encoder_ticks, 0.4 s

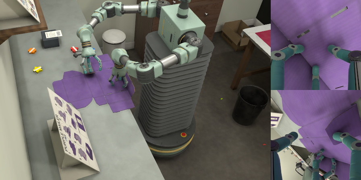R joints 85 30 -95 73 -73 64 -18, 596 -47 946, 0 67 -74, -87 -37 -34, 93, tips 0 -55 147, 46 27 147, -48 28 147. L joints 89 21 -105 106 -121 90 59, 444 52 877, -1 -1 -100, 100 1 -1, 64, tips 0 40 146, 35 -20 146, -35 -20 147. Torso joints 377. Base. Camera 933 1374 2269, -29 -63 -72, -93 36 6
3013,2384,963,2875,1214,2780,1840,93,0,-55,147,46,27,147,-48,28,147,3061,2286,854,3249,672,3068,2721,64,0,40,146,35,-20,146,-35,-20,147,377,0,0,2048

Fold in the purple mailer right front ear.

3027,2443,968,2875,1225,2838,1773,94,0,-55,147,47,27,147,-48,27,147,3052,2285,849,3242,673,3065,2714,69,0,40,147,42,-23,148,-33,-22,147,376,0,0,2048
